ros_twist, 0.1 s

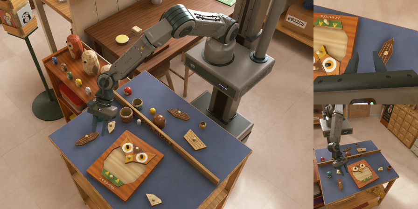R 763 -53 88, 50 22 -84, 39 -92 -1, 34. Camera 1075 624 1144, -43 -45 -78, -73 68 1

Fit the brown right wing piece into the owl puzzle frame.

twist: {linear: {x: 0.022, y: -0.142, z: -0.031}, angular: {x: -0.01, y: -0.26, z: -0.88}}
gripper: {position: 0.034}
